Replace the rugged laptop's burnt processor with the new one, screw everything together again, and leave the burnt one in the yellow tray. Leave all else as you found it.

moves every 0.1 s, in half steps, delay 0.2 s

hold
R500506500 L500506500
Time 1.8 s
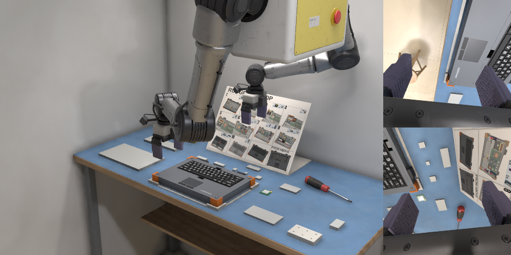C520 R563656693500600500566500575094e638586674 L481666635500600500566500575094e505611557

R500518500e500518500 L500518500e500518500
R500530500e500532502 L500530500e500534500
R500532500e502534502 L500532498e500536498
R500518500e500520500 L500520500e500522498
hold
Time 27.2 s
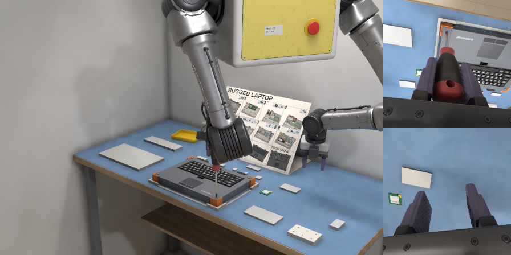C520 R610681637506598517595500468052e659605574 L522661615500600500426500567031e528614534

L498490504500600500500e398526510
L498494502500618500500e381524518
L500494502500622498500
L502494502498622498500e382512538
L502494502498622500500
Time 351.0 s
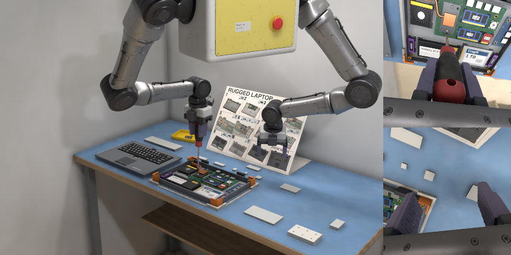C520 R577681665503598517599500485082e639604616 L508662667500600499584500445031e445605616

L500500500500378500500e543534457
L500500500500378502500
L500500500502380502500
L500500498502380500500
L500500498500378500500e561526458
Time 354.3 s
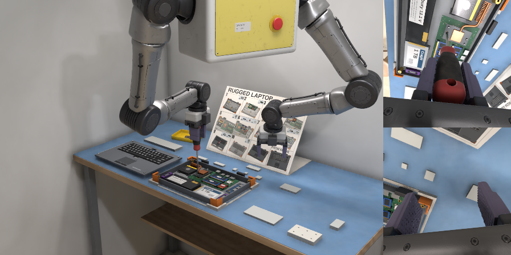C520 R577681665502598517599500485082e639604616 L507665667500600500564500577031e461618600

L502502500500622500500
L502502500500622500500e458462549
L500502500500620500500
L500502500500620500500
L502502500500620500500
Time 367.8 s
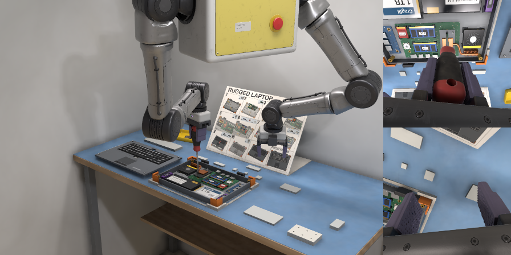C520 R577681665503598517599500485082e639604616 L507665667500600500442500581031e480622590

L502502502500618500500
L500502502500622498500
L500502500500622498500e433474542
L502502500500622500500
L502502500500620500500
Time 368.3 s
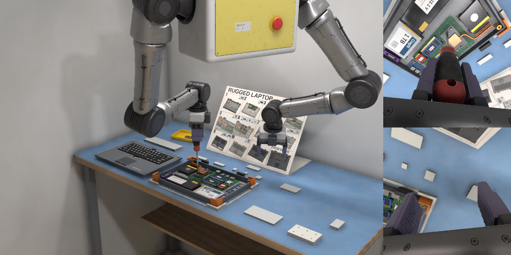C520 R577681665502598517599500485082e639604616 L507665667500600500524500597031e465619598

L502502500500620500500
L502502500500622500500e451464548
L502502500500622500500
L502502500500622500500
L502502500500620500500
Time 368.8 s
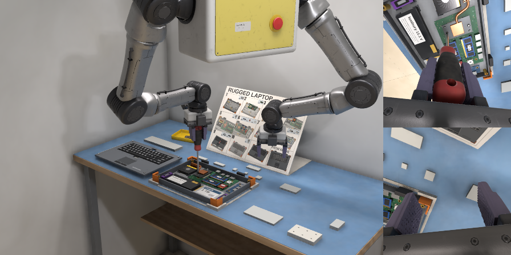C520 R577681665502598517599500485082e639604616 L508666667500600500598500520031e450611609

L502502500500620500500e474456550
L500502500500620500500
L500502500500622500500
L502502498500622500500
L502502498500622502500
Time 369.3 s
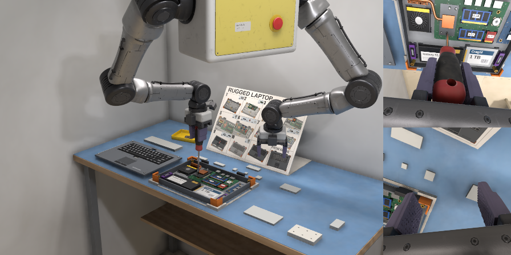C520 R577681665503598517599500485082e639604616 L508666667500600500561500421031e442600622

L502502498500622502500
L500502500500622500500e498452549
L500502500500622500500
L500502500500620500500
L500502500502622502500
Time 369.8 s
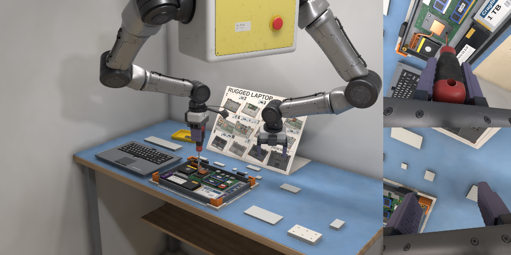C520 R577681665503598517599500485082e639604616 L508666667500600499455500411031e440588634

L500502500502622502500
L500502500502622502500
L500502500502622500500
L500502502502620500500e525452539
L502502502502622502500
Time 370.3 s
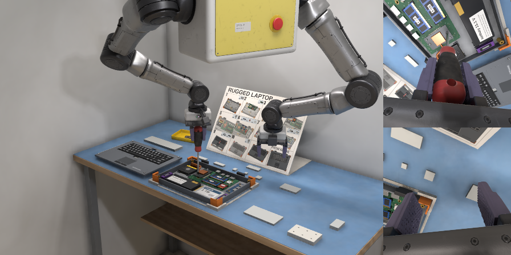C520 R577681665503598517599500485082e639604616 L507666667500600499400500502031e442576644

L502502502502614502500
L502502502502572500500
L500502502502526500500
hold
hold
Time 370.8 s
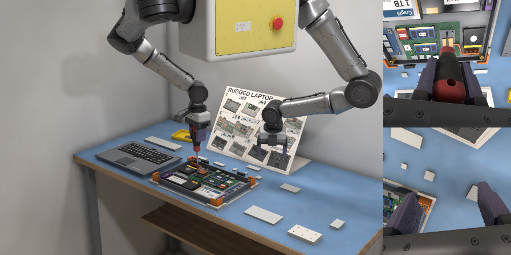C520 R577681665503598517599500485082e639604616 L507666667500600499445501584031e447565653

L500492500502492502500
L500484500502476502500
L502484502500440500500
L502490500500404498500e465552460
L502494498500388500500e464564450
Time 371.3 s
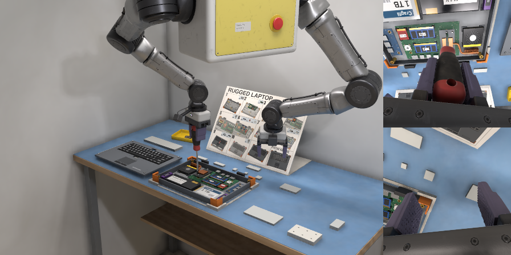C520 R577681665503598517599500485082e639604616 L507664666500600500441500581031e447565653

L500496496500384500500
L504496502502384500500
L502496502502384500500
L502498500500384500500
L502500500500384500500
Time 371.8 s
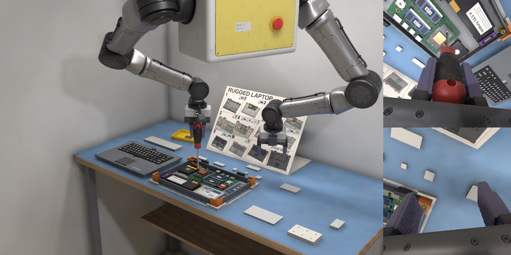C520 R577681665503598517599500485082e639604616 L508662666500600500400500496031e439578642

L502500502500382500500
L502500500500384500500
L500500500500384502500
L500500502500384502500
L500500502502384500500e512538462
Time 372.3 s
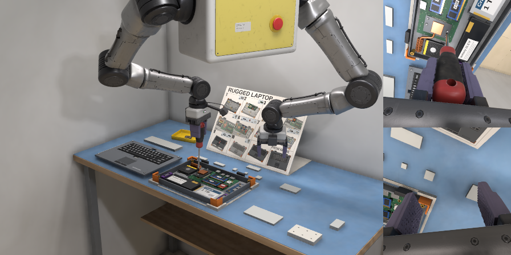C520 R577681665503598517599500485082e639604616 L508662667500600500456500410031e439590632

L500502502502384500500
L500500502502384500500
L500500500500384500500
L500500500500384500500
L498502502500384500500
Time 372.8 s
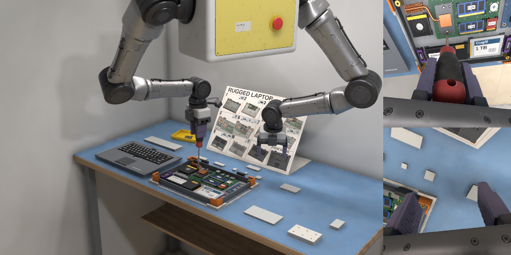C520 R577681665503598517599500485082e639604616 L508662667500600500558500419031e442601621

L498502502500384500500e528532464
L498506500500384502500e526526469
L498506500502384502500
L500506498502392500500
L502504498500432500500
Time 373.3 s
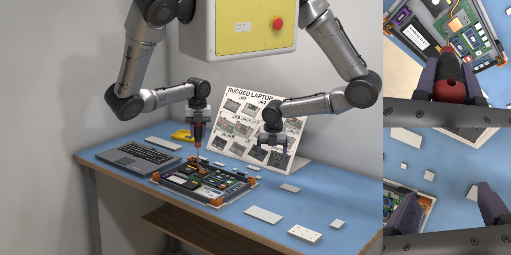C520 R577681665503598517599500485082e639604616 L507663667500600499599500512031e450611610

hold
hold
L498500500500500500500
L500502500
L500508500
